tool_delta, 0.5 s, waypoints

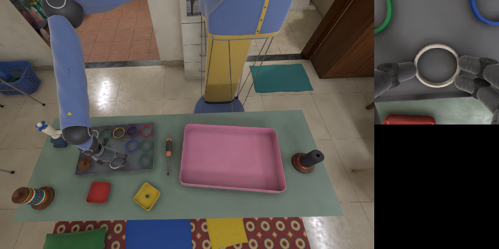R -425 899 261, 2 100 -1, 100 -2 -6, 55, tips 0 -39 164, 15 38 166, -15 37 166. Base. Camera 914, -3 88 48, 100 4 0

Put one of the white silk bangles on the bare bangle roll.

R502522432500500500483t500505499i500496499m500497499 B500500500
